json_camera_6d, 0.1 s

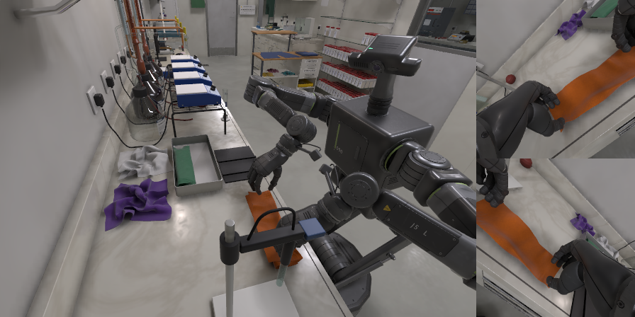R 87 99 740, -6 82 56, -92 17 -34, 28, tips 15 26 124, 21 68 125, 4 68 125, -12 69 121, -28 71 109. L 131 216 574, -6 82 57, 99 -3 15, 28, tips 15 -25 124, 21 -68 125, 4 -69 125, -13 -69 121, -28 -71 109. Base. Camera 547, 2 -82 -57
{"right": {"position": [0.087, 0.099, 0.740], "rotation": [0.381, 0.541, -0.750, -0.923, 0.171, -0.345], "gripper": 0.028, "thumb": [0.015, 0.026, 0.124], "index": [0.021, 0.068, 0.125], "middle": [0.004, 0.068, 0.125], "ring": [-0.012, 0.069, 0.121], "little": [-0.028, 0.071, 0.109]}, "left": {"position": [0.131, 0.216, 0.574], "rotation": [-0.133, -0.574, 0.808, 0.989, -0.025, 0.145], "gripper": 0.028, "thumb": [0.015, -0.025, 0.124], "index": [0.021, -0.068, 0.125], "middle": [0.004, -0.069, 0.125], "ring": [-0.013, -0.069, 0.121], "little": [-0.028, -0.071, 0.109]}, "base": [0.000, 0.000, 0.000]}

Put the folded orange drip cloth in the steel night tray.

{"right": {"position": [0.071, 0.101, 0.735], "rotation": [0.357, 0.543, -0.761, -0.933, 0.170, -0.316], "gripper": 0.032, "thumb": [0.015, 0.023, 0.124], "index": [0.021, 0.069, 0.125], "middle": [0.004, 0.071, 0.125], "ring": [-0.012, 0.070, 0.121], "little": [-0.028, 0.072, 0.109]}, "left": {"position": [0.116, 0.217, 0.570], "rotation": [-0.097, -0.575, 0.812, 0.994, -0.019, 0.105], "gripper": 0.031, "thumb": [0.015, -0.023, 0.124], "index": [0.021, -0.070, 0.125], "middle": [0.004, -0.070, 0.125], "ring": [-0.013, -0.071, 0.121], "little": [-0.027, -0.073, 0.109]}, "base": [0.000, 0.000, 0.000]}
